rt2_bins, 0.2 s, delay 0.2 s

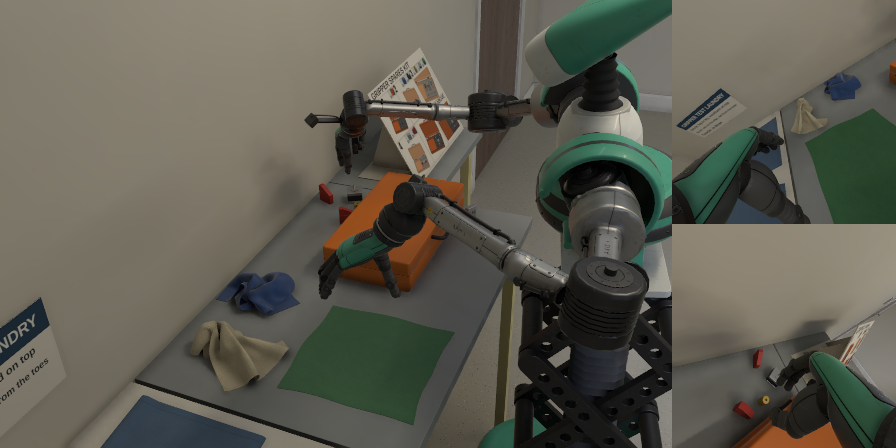R 597 -345 968, -1 1 -100, 37 -93 -1, 30, tips 15 24 124, 24 69 125, 6 69 125, -10 40 66, -22 39 60. L 416 301 1061, -1 0 -100, -100 2 1, 96, tips 15 12 123, 21 -106 124, 4 -106 125, -13 -107 122, -28 -104 102. Base. Camera 161 1349 1838, 23 -83 -51, -97 -23 -6

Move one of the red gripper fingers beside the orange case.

0 128 128 128 128 128 128 176 128 128 128 128 128 128 128 128 128 128 128 128 128 128 128 128 128 128 128 128 128 0 128 128 128 128 128 128 128 128 128 128 128 128 128 128 128 128 128 128
